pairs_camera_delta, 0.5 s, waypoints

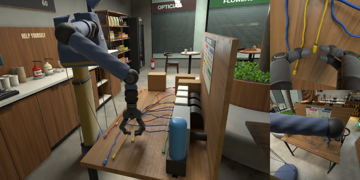R -13 272 1007, 3 96 27, 100 -2 -5, 19, tips 0 -22 159, 15 20 160, -15 20 160. Base. Camera 637, -5 -94 -34

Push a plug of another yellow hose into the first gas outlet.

position x=+0 y=+28 z=+9 rotation rx=-0.2 ry=-2.5 rz=-1.2 grip=+1 thumb thumb_x=+0 thumb_y=+0 thumb_z=+0 index index_x=+0 index_y=+0 index_z=+0 middle middle_x=+0 middle_y=+0 middle_z=+0 | base forward=+0 left=+0 turn_left=+0.0
